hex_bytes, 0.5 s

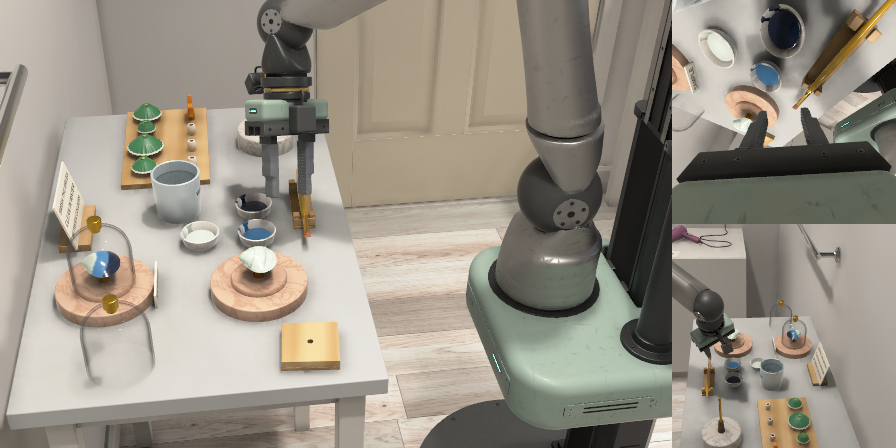R -59 695 1070, 2 89 -45, 78 27 57, 45. Camera 777, 1 58 82, 100 -1 0

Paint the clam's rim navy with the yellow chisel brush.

8FE94F787887584BC5A97
